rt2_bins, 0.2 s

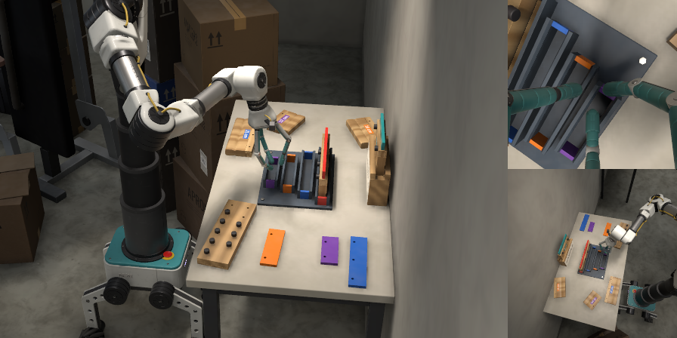R 497 -207 109, 25 0 -97, -97 -2 -25, 26, tips 0 -19 199, 17 10 200, -17 10 199. Base. Camera 669 -2068 1381, -10 82 -57, 99 13 0

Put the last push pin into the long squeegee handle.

0 105 97 127 128 148 129 217 128 128 128 128 128 128 128 128 128 128 128 128
